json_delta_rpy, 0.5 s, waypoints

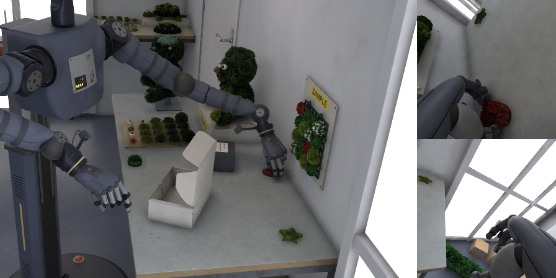R 451 -333 220, 25 10 -96, 96 7 26, 42, tips 15 8 124, 15 86 125, 7 43 75, -10 40 66, -21 39 60. L 659 429 17, 18 16 -97, -70 72 -1, 46, tips 16 -20 124, 24 -82 125, 5 -79 125, -10 -41 58, -21 -40 53. Base. Camera 1121 -1347 1038, -34 83 -45, 91 42 7

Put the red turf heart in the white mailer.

{"right": {"position": {"x": 0.3, "y": 0.5, "z": 0.2}, "grip": 0.44, "thumb": {"thumb_x": 0.3, "thumb_y": -0.3, "thumb_z": 0.0}, "index": {"index_x": 0.0, "index_y": 0.2, "index_z": 0.0}, "middle": {"middle_x": 0.0, "middle_y": 0.0, "middle_z": 0.1}, "ring": {"ring_x": -0.1, "ring_y": -0.1, "ring_z": -0.4}, "little": {"little_x": 0.3, "little_y": 0.0, "little_z": 0.0}}, "left": {"position": {"x": -6.0, "y": -2.0, "z": 31.3}, "rotation": {"roll": 0.3, "pitch": 0.3, "yaw": 0.0}, "grip": 0.32, "thumb": {"thumb_x": 1.1, "thumb_y": -13.8, "thumb_z": -2.9}, "index": {"index_x": -1.7, "index_y": 9.9, "index_z": -0.9}, "middle": {"middle_x": 0.4, "middle_y": 7.7, "middle_z": -1.7}, "ring": {"ring_x": -1.0, "ring_y": -1.1, "ring_z": -1.2}, "little": {"little_x": 0.2, "little_y": -0.4, "little_z": -0.7}}}
